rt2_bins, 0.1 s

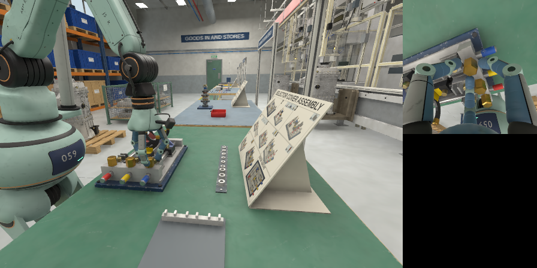R 416 -72 891, 0 0 -100, -78 -62 0, 33, tips 0 -24 146, 21 12 146, -21 12 146. Base. Camera 646 -556 1120, -14 95 -29, 99 14 -2

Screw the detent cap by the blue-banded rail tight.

0 128 128 128 128 129 168 194 128 128 128 128 128 128 128 128 128 128 128 128
